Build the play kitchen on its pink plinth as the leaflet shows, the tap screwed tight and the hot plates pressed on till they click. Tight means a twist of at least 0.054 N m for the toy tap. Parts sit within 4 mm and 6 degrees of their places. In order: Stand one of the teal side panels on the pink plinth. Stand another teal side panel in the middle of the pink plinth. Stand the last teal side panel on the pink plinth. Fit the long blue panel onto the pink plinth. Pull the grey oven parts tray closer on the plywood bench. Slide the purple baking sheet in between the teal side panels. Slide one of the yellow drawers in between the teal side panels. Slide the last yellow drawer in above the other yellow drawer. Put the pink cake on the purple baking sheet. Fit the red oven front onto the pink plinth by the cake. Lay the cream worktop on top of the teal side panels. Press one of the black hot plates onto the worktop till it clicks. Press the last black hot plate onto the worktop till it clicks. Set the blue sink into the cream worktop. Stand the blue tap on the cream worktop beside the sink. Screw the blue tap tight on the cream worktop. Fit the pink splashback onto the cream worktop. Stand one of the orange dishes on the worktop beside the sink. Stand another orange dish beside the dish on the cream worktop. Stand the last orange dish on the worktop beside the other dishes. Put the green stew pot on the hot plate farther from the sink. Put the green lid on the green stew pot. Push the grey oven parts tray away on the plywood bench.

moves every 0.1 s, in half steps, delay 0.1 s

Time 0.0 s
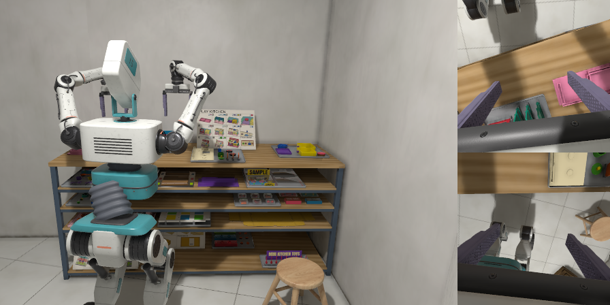C515 R432563692500600500600500491128e474515633 L335570719501600500400501509128e297522656

hold
R500496500 L500496500
R500488500e500488500 L500488500e500488500
R500476500e500474500 L500476500e500474500
R500466500e500464500 L500466500e500464500
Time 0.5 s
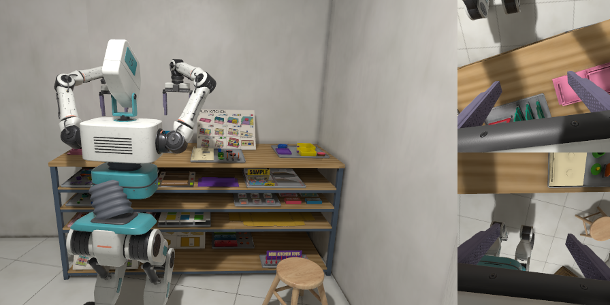C515 R432561692500600500600500491128e474514633 L335568719501600500400501509128e297521656

R500456500e499460501 L500456500e501460501
R500448500e497458500 L500448500e504458501
R500452500e497458500 L500452500e503458500
R500460500e500460500 L500460500e500460500
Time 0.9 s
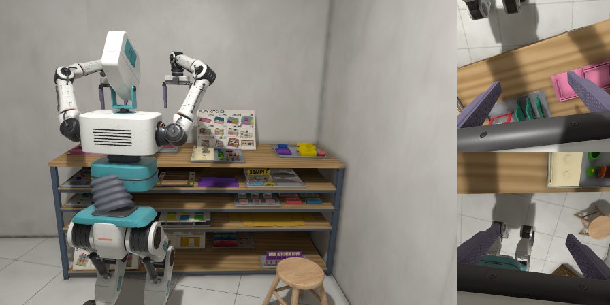C515 R432551692500600500600500491128e474505633 L335558719501600500400501509128e297512657

R500462500e500460500 L500462500e500460500
R500460500e500460500 L500460500e500460500
R500462500e501460501 L500462500e500460500
R500462500e501460501 L500462500e500460500
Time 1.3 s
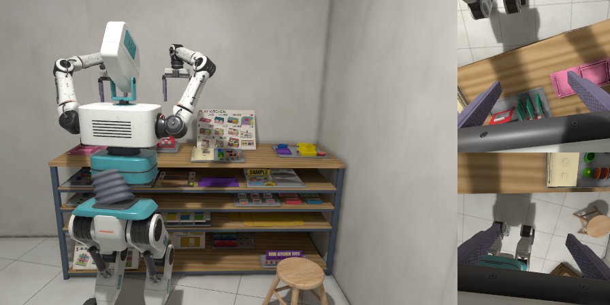C515 R432542692500600500600500491128e474496633 L335549719501600500400501509128e297503657

R500460500e500460500 L500460500e500460500
R500458500e500460500 L500460500e500460500
R500460500e500460500 L500460500e500460500
R500460500e500460500 L500460500e500460500
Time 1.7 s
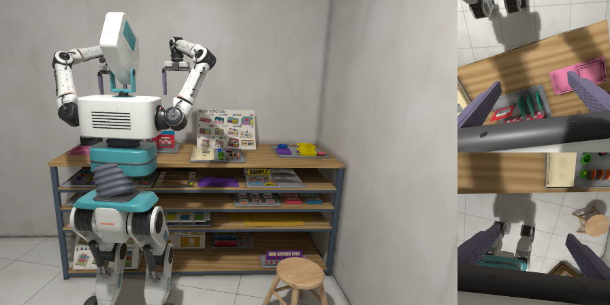C515 R432533692500600500600500491128e474487633 L335540719501600500400501509128e297494657

R500462500e500460500 L500460500e500460500
R500462500e500460500 L500462500e500460500
R500462500e500460500 L500462500e499460501
R500464500e503460500 L500466500e497460500
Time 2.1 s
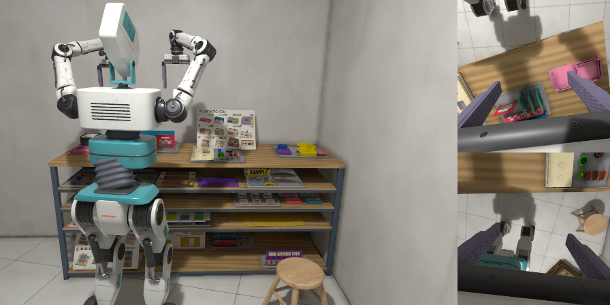C515 R432524692500600500600500491128e474478633 L335531719501600500400501509128e297485657

R500474500e504462498 L500474500e494464500
R500486500e503478500 L500486500e496478499
L500496500
hold
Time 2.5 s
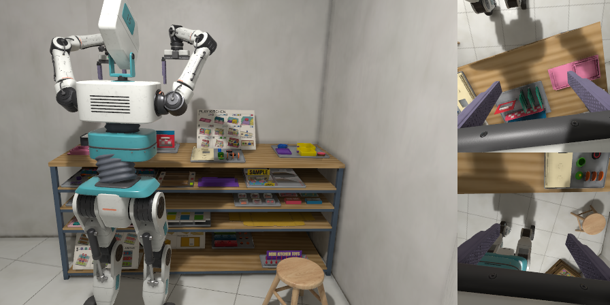C515 R432519692500600500600500490128e474471633 L335527719500600500400500509128e297478657

hold
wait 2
R500500500
R506508500497500500500
R513524498496502502500e520516511
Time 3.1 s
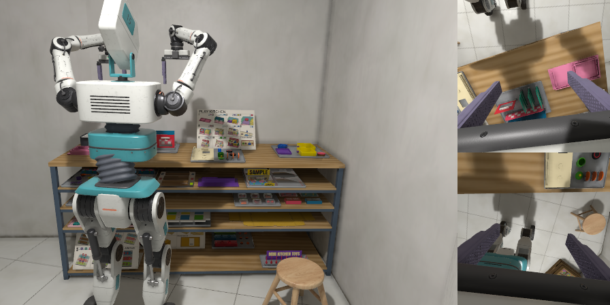C515 R432519692500600500600500491128e474471633 L335527719501600500400501509128e297478656

R520542496493502502500e539530517
R528556493492504503500e552542524
R536570490489506503500e563556523
R541582486490506505500e570572522
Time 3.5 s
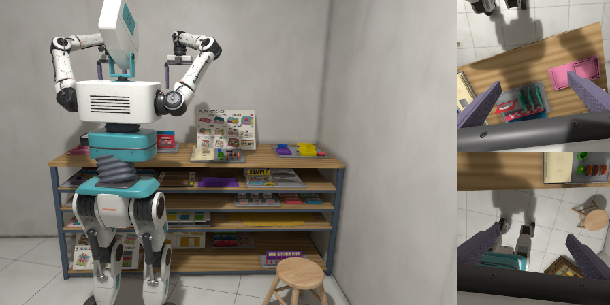C515 R436528691499600495599501489128e482477636 L335527719501600500400501509128e297478656

R546588483492508503500e575584513
R550592478493512504500e578592504
R554592474497516503500e577598490
R557590471501520501500e571600476
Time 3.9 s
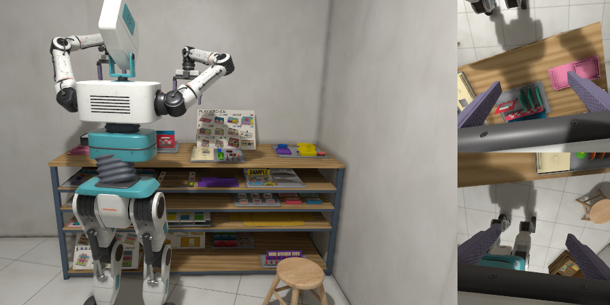C515 R446547688495599488598503482128e498495640 L335527719501600500400501509128e297478656

R557586468503524500500e562596462
R558578467504526498500e553588451
R557570465507526496500e543576445
R554558466507526493500e535562442
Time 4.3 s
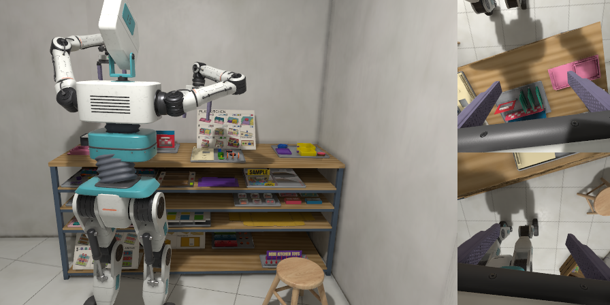C515 R459566681493599492593504465128e513517632 L335527719501600500400501509128e297478656

R548546466505524491500e526546442
R541536470504520493500e518538451
R532526478504516493500
R522518485503510494500
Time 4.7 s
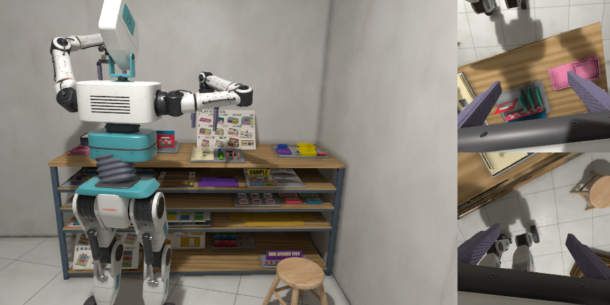C515 R470577674497600498586501448128e519528620 L335527719501600500400501509128e297478656

R512508492503506497500
hold
R500500500
hold
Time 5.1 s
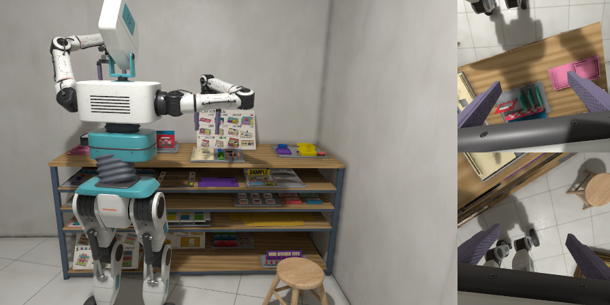C515 R474580672500600501582500443128e521530615 L335527719501600500400501509128e297478656

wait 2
L500502500500498500500
L497506500500494500500
L493510502499488499500
L492514503497484497500e486514509
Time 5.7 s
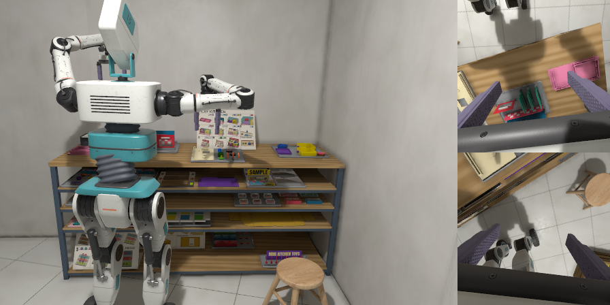C515 R474580672500600500583500444128e521530615 L335527719500600500400500507128e296478656

L490520505497480497500e482518513
L486524506496474499500e482520511
L485528505496468499500e479522511
L480534504496464499500e475526509
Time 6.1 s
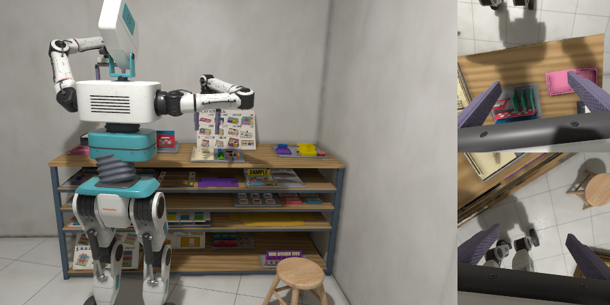C515 R474580672500600500583500444128e521529615 L332531719502600498400502491128e293481658

L480538504494460497500e472528509
L477540504494456497500e469532510
L475544504494452497500e465536508
L473546502493448499500e465540508
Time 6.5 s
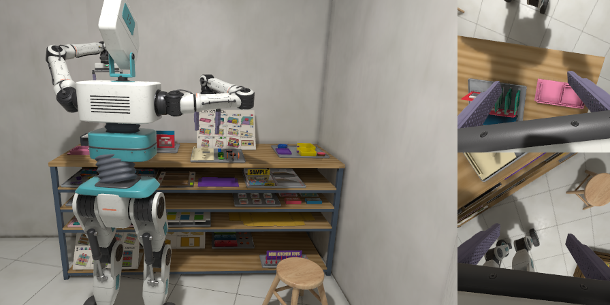C515 R474580672500600500583500444128e521530615 L328540720505600495408503461128e287488660

L472548501493444499500e463540507
L469550501493440499500e462544503
L465552500492436500500e462546500
L463554498490434502500e462548497
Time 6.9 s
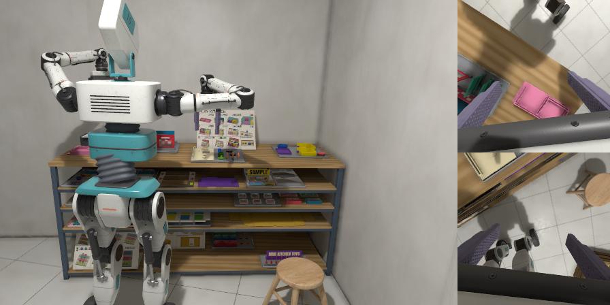C515 R474580672500600500583500444128e521530615 L322550720509599492433500426128e279497661

L463556496492432503500e460550493
L460556493492428503500e460550487
L456554492492426503500e460548482
L454554490492424503500e461548480
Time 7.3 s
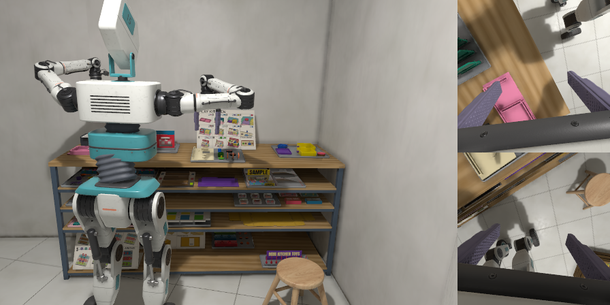C515 R474580672500600500583500444128e521530615 L313563719512599491480493402128e270508660

L456552489492424503500e462546476
L453550486490424505500e467544474
L450550483492422506500e468542470
L448548482493422507500e468540464
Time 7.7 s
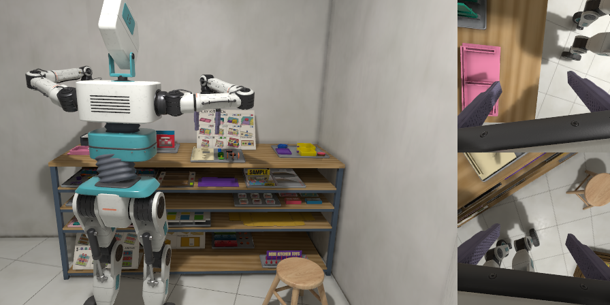C515 R474580672500600500583500444128e521529615 L303574716515599492538487408128e262518654

L448544482493424507500e472534466
L448540479493426507500e475534466
L448538476493428507500e476530461
L448534476495430509500e477526460
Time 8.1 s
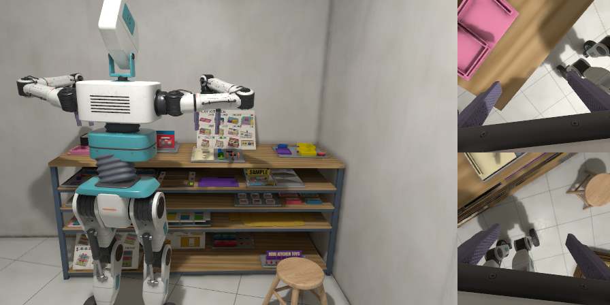C515 R474580672500600500583500444128e521529615 L291584712513599495583486446128e255526646

L448530476496432507500e480522460
L448526476496436507500e482520461
L451524476497440509500
L457520476497444509500
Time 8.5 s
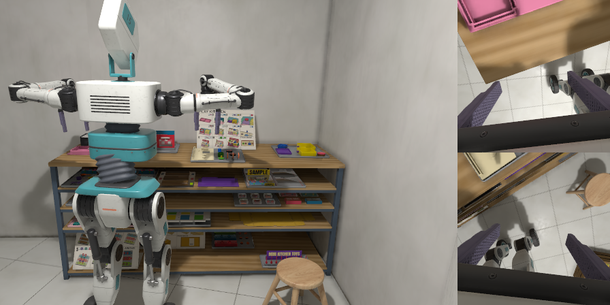C515 R474580672500600500583500444128e521530615 L280591706510599497599490495128e251532637

L460516476499448507500
L461514480499454507500
L465512481499458507500
L470510483500464506500
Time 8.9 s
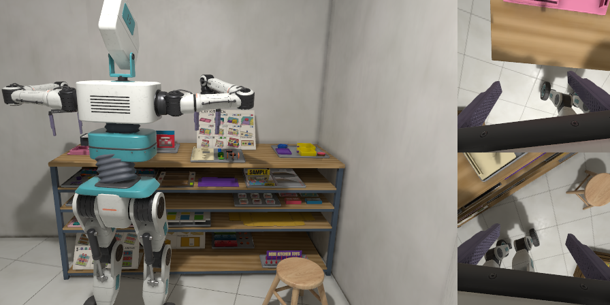C515 R474580672500600500583500444128e521530615 L271595701505600499593496535128e249534629

L474506484500470506500
L478504488500476506500
L484504491502482504500
L490502493501488501500
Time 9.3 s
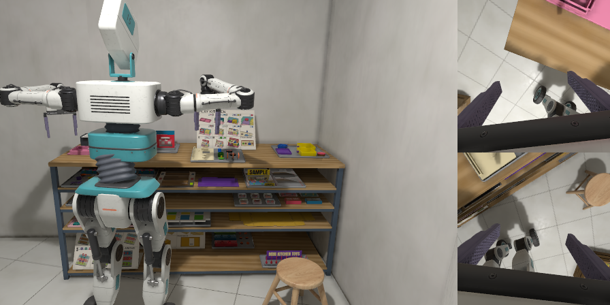C515 R474580672500600500583500444128e521530615 L265597697501600500582499557128e248534625

L496500496
hold
L500500500499500501500
hold
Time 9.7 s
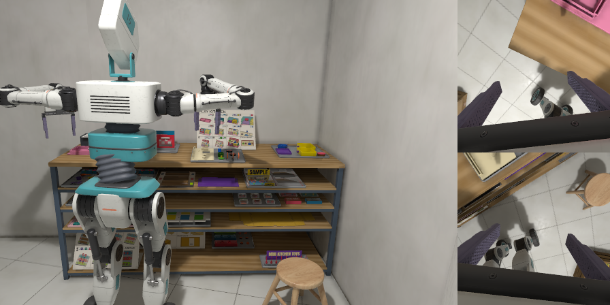C515 R474580672500600500583500444128e521530615 L263597696500600500579499561128e248535623

L500500500500500500500
B500500502
B500500513
B500500527
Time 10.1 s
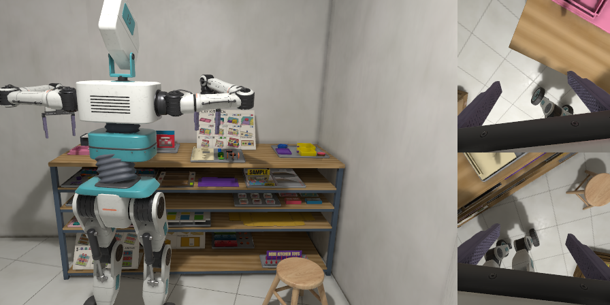C515 R474580672500600500583500444128e520530616 L263597696500600500579500562128e248535623

L497502500 B500500534
B500500527
B502500511
L503498500 B511500501
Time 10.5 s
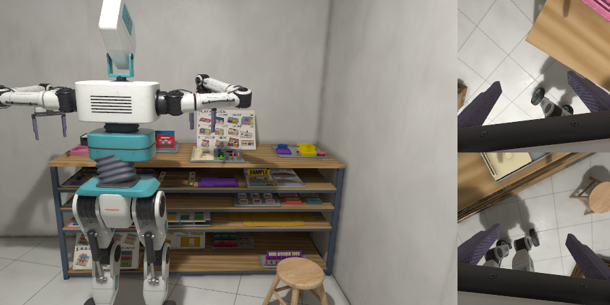C515 R466580680500600500587500451128e518530627 L254598686500600500573500568128e246535611

B526500498
B541500499
B550500500
B553500500
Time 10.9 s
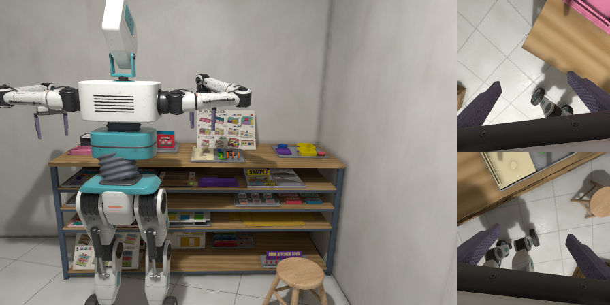C515 R467580690500600501587500451128e518530638 L255597695500600500573500568128e246535621

B549500500
B540500500
B526500500
R501498496500500500500 B510500499
